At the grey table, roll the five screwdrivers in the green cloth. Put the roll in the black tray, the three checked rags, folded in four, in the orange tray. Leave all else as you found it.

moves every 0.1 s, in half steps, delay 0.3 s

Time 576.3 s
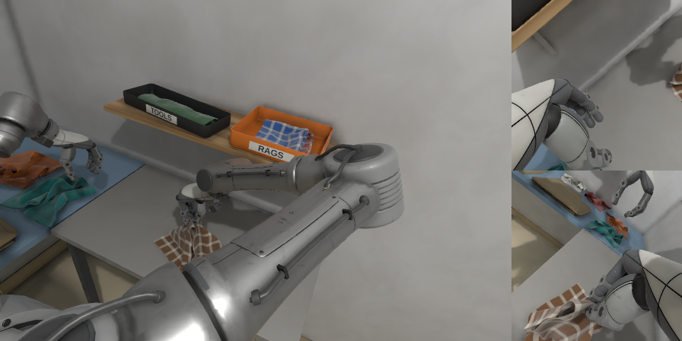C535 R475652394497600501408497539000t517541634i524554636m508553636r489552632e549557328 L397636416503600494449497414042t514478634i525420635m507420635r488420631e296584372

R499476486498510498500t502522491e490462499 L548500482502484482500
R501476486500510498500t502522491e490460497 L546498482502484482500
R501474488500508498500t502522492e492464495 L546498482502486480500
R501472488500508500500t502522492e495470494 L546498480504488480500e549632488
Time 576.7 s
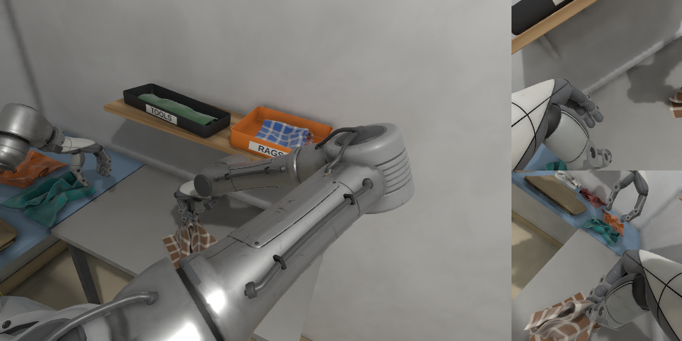C535 R475647392498600500411498545000t517541634i524554636m508553636r489552632e548548328 L407637412517599497458504409042t514478634i525420635m507420635r488420631e300595374

R501472490498508500500t502522492 L544496482504488482500e592718456
R503474492500508498500t502522491 L534498483501486484500e627740431
R503474492500508498500t502522491 L529500485501486484500e633690425
R505470492500506500500t502522491 L532500483501484484500e624638435
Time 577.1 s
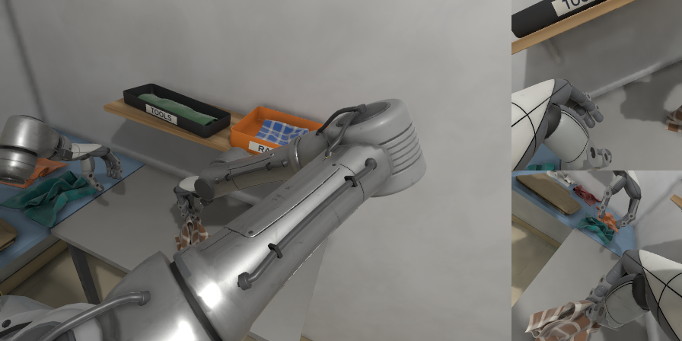C535 R475642390499600500413499550000t517541635i524554636m508553636r489552632e546541326 L417636409530595501468511406042t514478634i525420635m507420635r488420631e311621371

R505466494498506500500t502522492 L536496483503484484500e607596445
R502466496t502522492 L536494481504484482500e584566455
R502466496t502522492 L536494481504484482500e561546465
R504464496500502500500t502522491 L534496483502486482500e549534468
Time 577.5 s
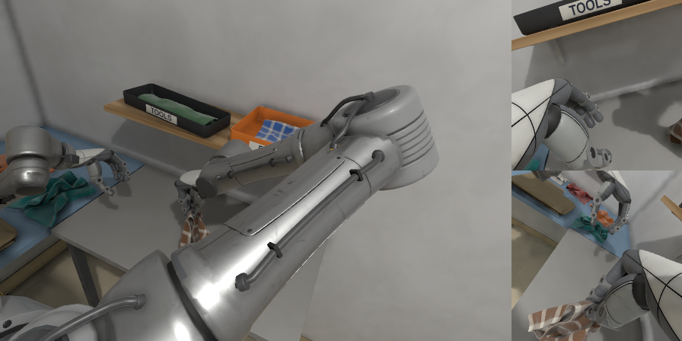C535 R477636390500600500416500554000t517541634i524554636m508553636r489552632e546536323 L424635407542591505480514403042t514478634i525420635m507420635r488420631e335652357

R504464498500504500500t502522491 L532494483502486480500e543528468
R504464498498504500500t502522491 L530494483504484480500
R504464498t502522491 L530494483504484480500
R504464498498502500500t502522492 L530494483502486480500
